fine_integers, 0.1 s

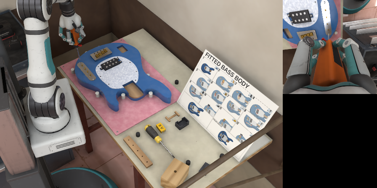R 247 465 216, 0 1 -100, -70 71 0, 37, tips 0 -30 145, 25 -9 146, 16 20 146, -9 22 145, -25 -6 145. Base. Camera 119 -972 1354, 21 64 -74, 94 -33 -2
24655,46459,21566,-11907,29037,88,3674,0,-2978,14489,2525,-941,14576,1590,1991,14592,-857,2226,14458,-2548,-572,14534,0,0,0

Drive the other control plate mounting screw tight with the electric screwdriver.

24641,46992,19986,-11941,29126,359,2191,0,321,12489,-1674,481,11178,-734,-1298,11490,933,-1178,11656,1354,426,11432,-6,8,1
